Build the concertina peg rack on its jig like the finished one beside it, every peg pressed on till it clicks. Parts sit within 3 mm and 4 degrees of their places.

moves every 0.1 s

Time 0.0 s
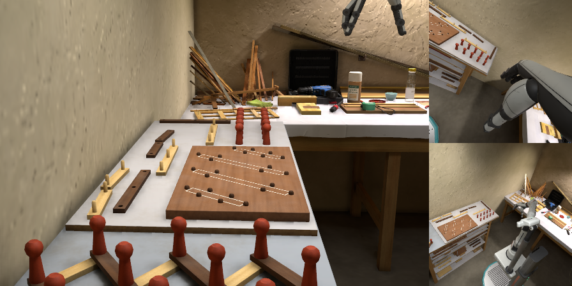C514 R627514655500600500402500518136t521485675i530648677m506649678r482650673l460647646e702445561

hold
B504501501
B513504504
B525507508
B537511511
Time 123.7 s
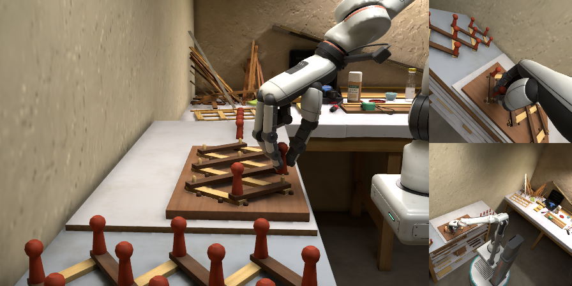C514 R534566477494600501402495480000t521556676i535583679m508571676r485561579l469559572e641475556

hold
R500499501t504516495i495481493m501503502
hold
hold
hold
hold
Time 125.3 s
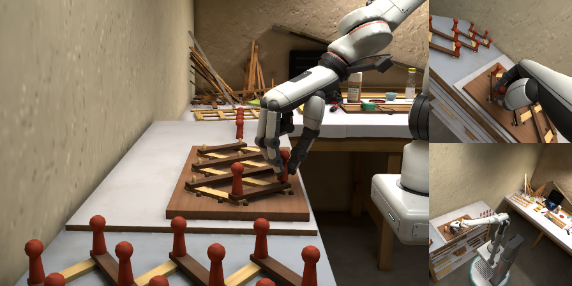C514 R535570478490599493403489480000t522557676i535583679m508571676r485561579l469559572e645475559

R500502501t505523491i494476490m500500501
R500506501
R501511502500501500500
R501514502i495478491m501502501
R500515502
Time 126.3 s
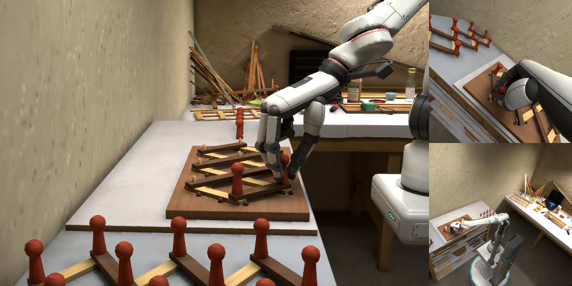C514 R535572478489599493403488481000t522558675i536584679m508570674r485561579l469559572e644475559

R500501501t501506498i499496499m500499499
R500500501t500499500i500500499m500501500l500500501
R500499501t500498500i500501500m500502500l500500501
R500497501t500498500i499501500m500502500l501500500
R500493501t500498500i499501500m500503500l501500500
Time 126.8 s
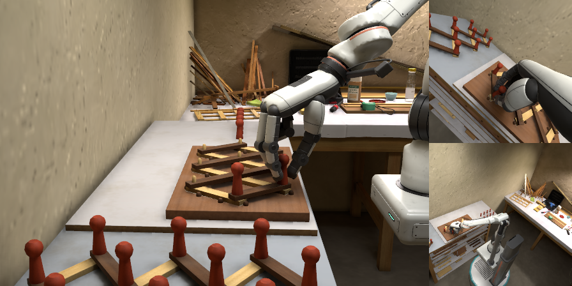C514 R535572478490599494402489481003t522555676i536587679m508571674r485562579l468559572e644475559

R500489500t500494500i499504499m500509501r500499502l501499501
R500485501t500488500i499509498m500519502r500500505l500500504
R500483501t500483501i498513499m500525502r500499506l501498505
R500481503t499485501m500526502r500497510l501497508
R499483512500499500500i499504501m500513502
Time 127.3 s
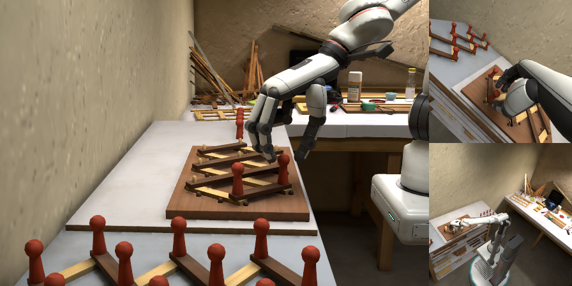C514 R535563479490599494403489481042t521537676i534600678m509601677r486559588l469556579e646476560

R497487524500498499500m500502501r500500504l500500504
R496493538501498499500t500498500i500499500r500500503l501500502
R494497549501497499500m500497500l501500502
R494499553501497499500r500498503
R493499553501497499500l501500502
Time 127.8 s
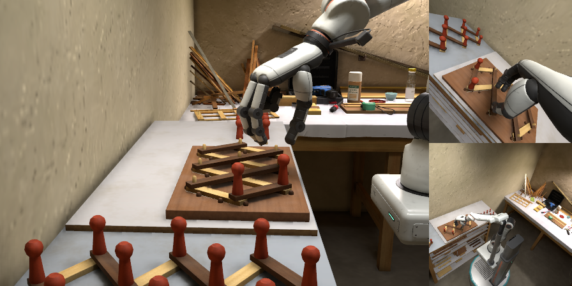C514 R532561502493600494403491475043t521534676i534599678m508599678r486558593l469556583e657477563

R494500552502497499500
R494500552502497499500
R494500553502497499500
R493500553502497499500
R493500551503497499500
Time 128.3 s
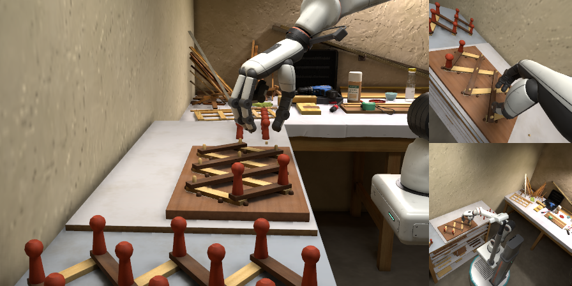C514 R528561530494600495405493470043t521534676i534599678m508599678r486557594l470556584e663478556

R493500551503497499500
R494500552502497499500
R494501552502497498500
R494501551502497498500
R494502551502497498500
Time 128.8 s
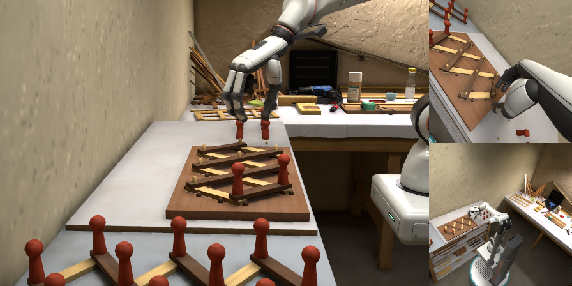C514 R525561558497600496407495464044t521534676i534599678m509599678r486557594l470556584e654477550

R494503552502497499500
R494505551503497499500
R494507550503497498500
R494508550502497498500
R494509550502497499500
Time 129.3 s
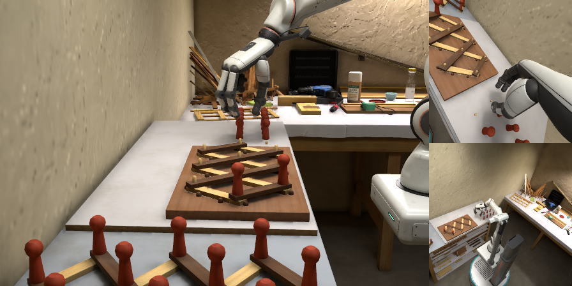C514 R521564586499600498409498458044t521534676i534599678m508599678r486557594l470556584e638475554

R494510548502497499500
R496508538
R497505526501499499500
R499502512
hold
